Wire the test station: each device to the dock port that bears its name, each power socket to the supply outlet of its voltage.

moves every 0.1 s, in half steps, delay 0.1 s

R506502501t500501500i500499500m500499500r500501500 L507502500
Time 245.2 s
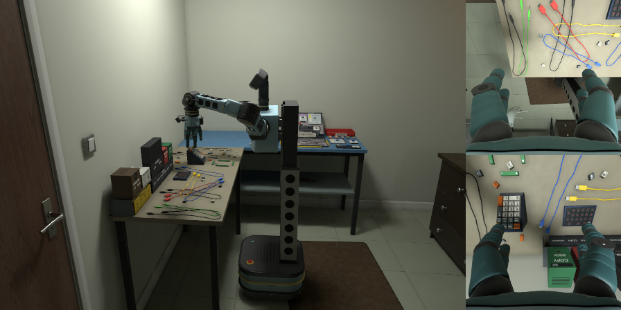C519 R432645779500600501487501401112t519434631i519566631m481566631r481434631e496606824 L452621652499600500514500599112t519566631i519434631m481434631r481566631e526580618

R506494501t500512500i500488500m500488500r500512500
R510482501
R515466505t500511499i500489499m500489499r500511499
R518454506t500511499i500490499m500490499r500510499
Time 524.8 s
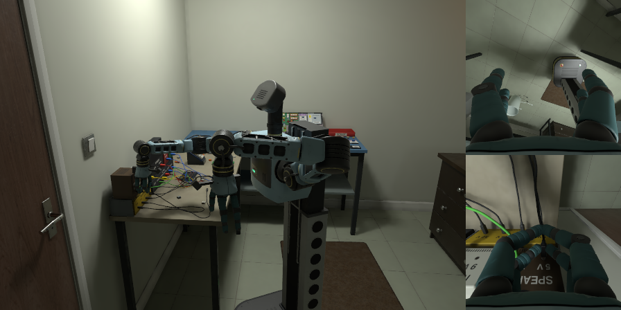C519 R391674621494600501488500401000t519495627i519504628m481510630r481490630e463627658 L494623460500600500467500594112t519566631i519434631m481434631r481566631e574579461

R485504502500500504500t500525483
R483504503500500504500
R480504503500500504500
R482504502
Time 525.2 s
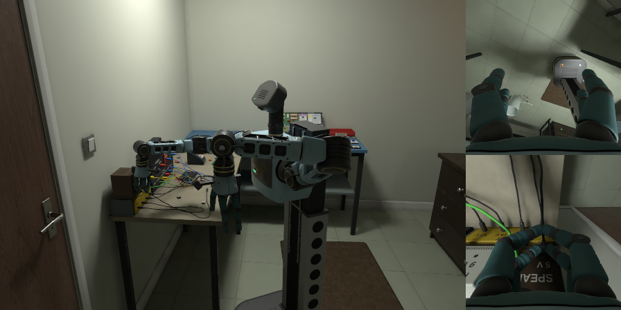C519 R389674621492600501488500401000t519495627i519504628m481510630r481490630e462627657 L495623460500600500467500594112t519566631i519434631m481434631r481566631e574578462

R480504503
R478504502
hold
R479504504
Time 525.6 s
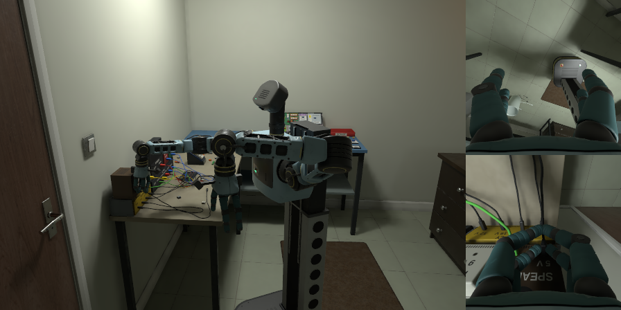C519 R389674621492600502489501401000t519495627i519504628m481510630r481490630e461627656 L496623460499600500467500594112t519566631i519434631m481434631r481566631e573578462

R496508500500500500500 L494504501
R496506500
R496506500 L496504500
R496506500499500503500
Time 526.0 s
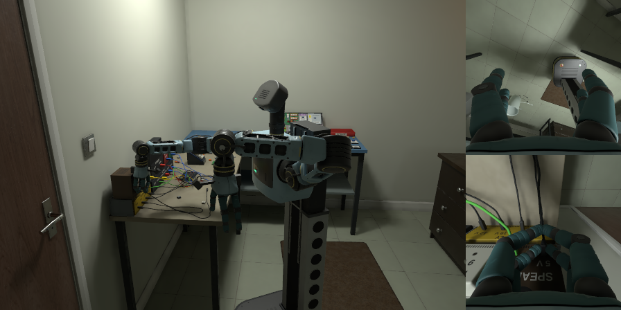C519 R388674621493600502489501401000t519495627i519504628m481510630r481490630e461627656 L495623460500600500467500594112t519566631i519434631m481434631r481566631e573578462

hold
hold
R499504498498502501500i500464467m500458464r500542463
R503504498497502502500t500516490i500473480m500467477r500533477
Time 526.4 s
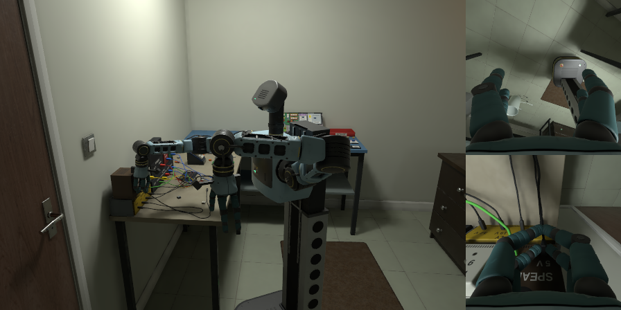C519 R389674621492600502489501401000t519495627i519504628m481510630r481490630e462627657 L494623460500600500467500594112t519566631i519434631m481434631r481566631e573578462

R504504500t500501499i500494496m500488494r500512494
R504504500498500501500t500491504i500509503m500503501r500496501
Rt499490504i500512503m500505501r500495501
R504498500t499489503i500515503m500508501r500492501
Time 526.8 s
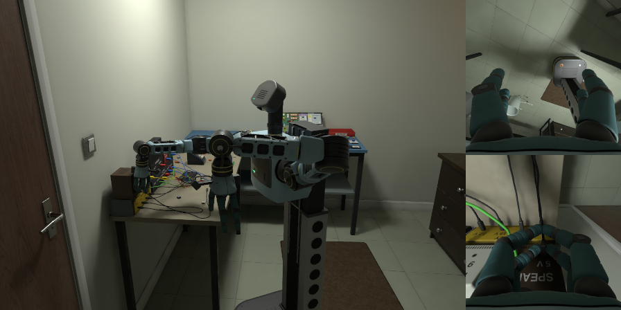C519 R389674621491600500488499401000t519492628i519506628m481512630r481489630e462627658 L494623460500600500467500594112t519566631i519434631m481434631r481566631e573578462

R513480499t500495501m500507501
R523460500500502500500t500498500i500504500m500503500r500497500
R537456510500510500500
R551466525499520498500i500498500m500499500r500501500
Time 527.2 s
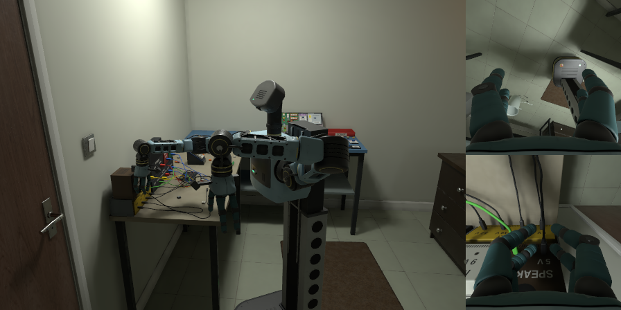C519 R389672621491600501488500401021t519482631i519519631m481519631r481482631e463627659 L494623460500600500467500594112t519566631i519434631m481434631r481566631e574579462

R570482546499534498500i500499500
R588494563498544497500 L506502499
R600504575497552495500
R607510580497556495500
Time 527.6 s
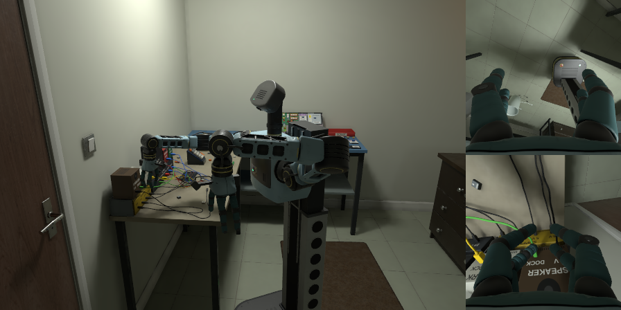C519 R399667627491600502472499404019t518482631i519518631m481518631r481482631e469626670 L494623460500600500467500594112t519566631i519434631m481434631r481566631e574579462

R608518581497558495500
R606524581497560495500
R604530582497558495500
R604534582496558493500
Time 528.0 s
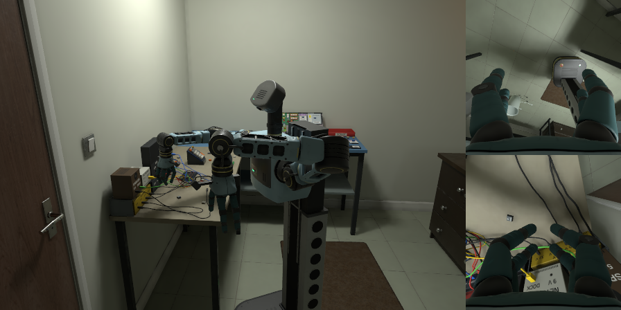C519 R417670641494600502442498419019t518482631i519518631m481518631r481483631e485621686 L494623460500600500467500594112t519566631i519434631m481434631r481566631e574579462

R602540583496558493500
R602542583495558496500e587446531
R601544584495556496500e583448520
R600544582496556498500e580450512
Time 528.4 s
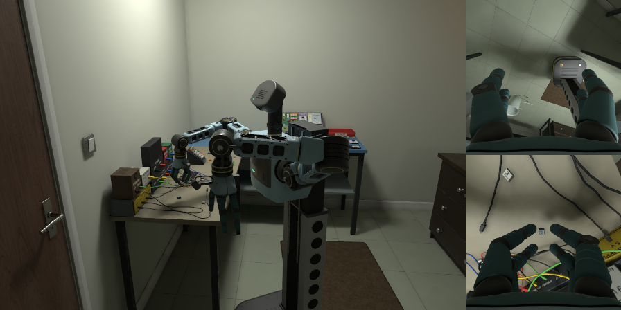C519 R434676655497600502418498443019t518482631i519518631m481518631r481483631e503610695 L494623460500600500467500594112t519566631i519434631m481434631r481566631e574579462

R600544582496556498500e576456505
R598544583496556498500e567460499
R593542579496552498500
R584540573496548498500
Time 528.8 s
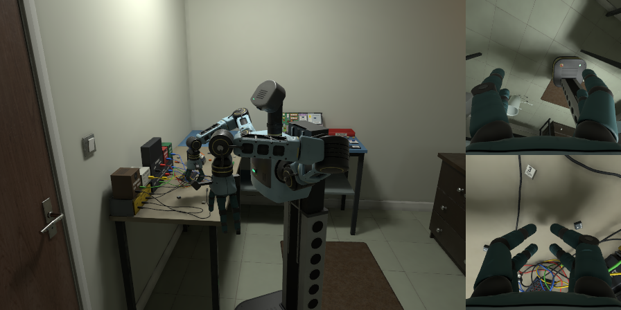C519 R450684669498600499404498473019t518482631i519518631m481518631r481483631e521599696 L494623460500600500467500594112t519566631i519434631m481434631r481566631e574578462

R564540555497536499500
R544540537499524498500
R523530519
hold
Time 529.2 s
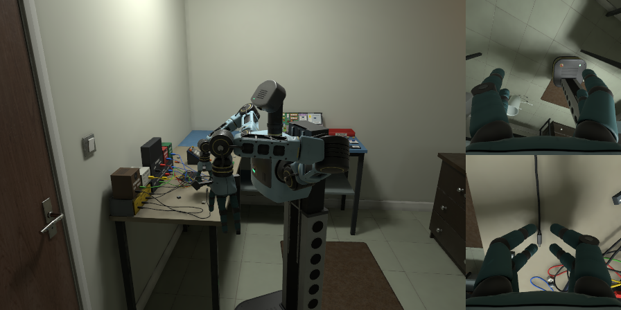C519 R462691680498600498400498497019t518482631i519518631m481518631r481483631e529594694 L494623460500600500467500594112t519566631i519434631m481434631r481566631e574578462

hold
hold
hold
R505514497
R504528495502498499500
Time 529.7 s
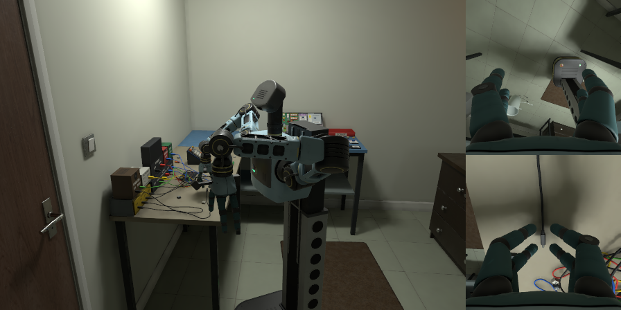C519 R463693681499600498400499498019t518482631i519518631m481518631r481483631e529594694 L494623460500600500467500594112t519566631i519434631m481434631r481566631e574578462

R505538497
R503540498
R504536500
R504526500
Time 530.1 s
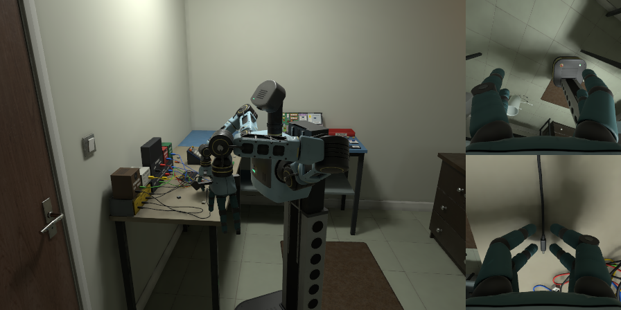C519 R463698680500600498400500498019t518482631i519518631m481518631r481483631e525596695 L494623460500600500467500594112t519566631i519434631m481434631r481566631e574578462

R503516498
hold
hold
Rt500505500i500495500m500495500r500505500
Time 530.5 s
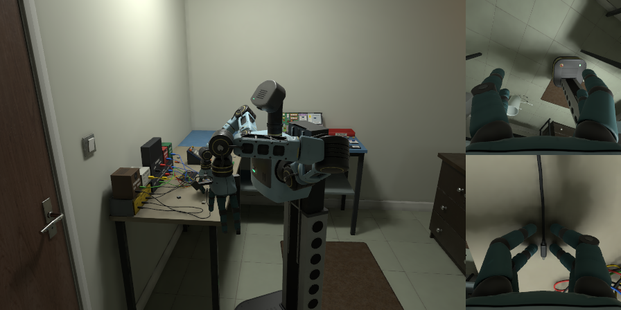C519 R463702680500600499400500498019t518482631i519518631m481518631r481483631e523597695 L494623460500600500467500594112t519566631i519434631m481434631r481566631e574578462

hold
Rt500505500i500495500m500495500r500505500
Rt500501500i500499500m500499500r500501500
Rt500505498i500493497m500493497r500507497
